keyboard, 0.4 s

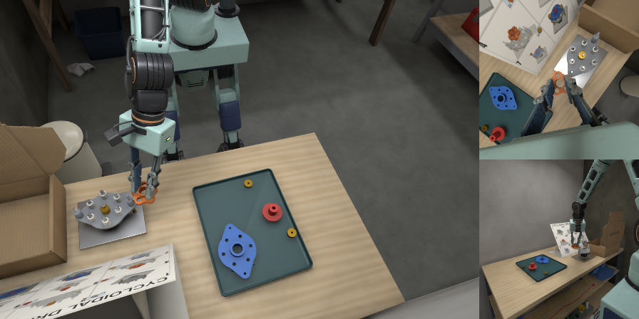R -173 663 350, -15 92 -36, -91 1 41, 26. Base. Camera 806, 6 83 55, 100 -8 0

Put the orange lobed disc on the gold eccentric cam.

> a75 r21 s18 q5 x26
